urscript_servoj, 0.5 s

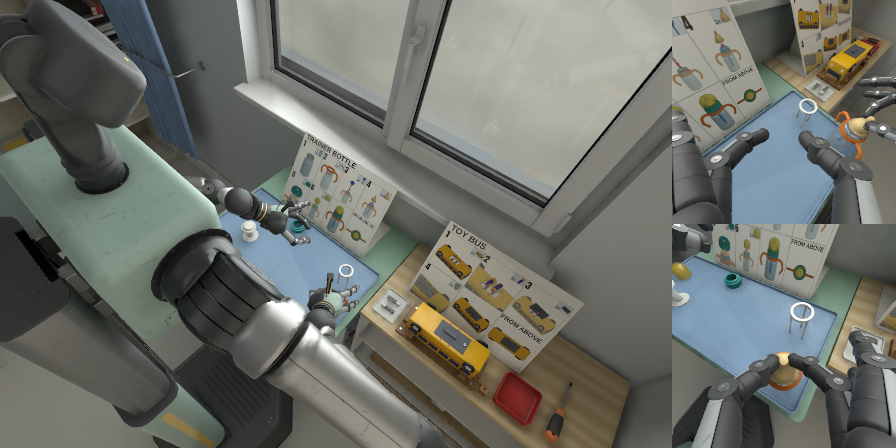R joints 23 66 -92 124 24 -32 132, 384 -170 158, 62 38 -68, 56 -82 5, 7, tips 0 -13 144, 23 79 145, 0 11 146, -23 83 143. L joints 5 37 -46 119 -17 -39 127, 459 3 218, 55 -57 -61, -72 -70 1, 33, tips 0 26 145, 23 -103 129, 0 -25 147, -23 -103 129. Torso joints 850. Base. Camera -16 -467 1139, 49 37 -79, 67 -74 7
servoj([0.3974, 1.1510, -1.6044, 2.1596, 0.4139, -0.5531, 2.3119]) # right
rq_move(241) # right
set_thumb([0.000, -0.013, 0.144]) # right
set_index([0.023, 0.079, 0.145]) # right
set_middle([0.000, 0.011, 0.146]) # right
set_ring([-0.023, 0.083, 0.143]) # right
servoj([0.0882, 0.6391, -0.8063, 2.0751, -0.2982, -0.6730, 2.2157]) # left
rq_move(188) # left
set_thumb([0.000, 0.026, 0.145]) # left
set_index([0.023, -0.103, 0.129]) # left
set_middle([0.000, -0.025, 0.147]) # left
set_ring([-0.023, -0.103, 0.129]) # left
set_torso([0.850])
set_base([0.000, 0.000, 0.0000])

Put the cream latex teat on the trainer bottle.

servoj([0.3966, 1.1504, -1.6045, 2.1594, 0.4150, -0.5538, 2.3107]) # right
rq_move(255) # right
set_thumb([0.000, -0.006, 0.141]) # right
set_middle([0.000, -0.001, 0.141]) # right
set_ring([-0.023, 0.083, 0.144]) # right
rq_move(118) # left
set_thumb([0.000, 0.048, 0.149]) # left
set_index([0.023, -0.090, 0.138]) # left
set_middle([0.000, -0.047, 0.150]) # left
set_ring([-0.023, -0.090, 0.138]) # left
set_base([0.000, 0.000, -0.0002])
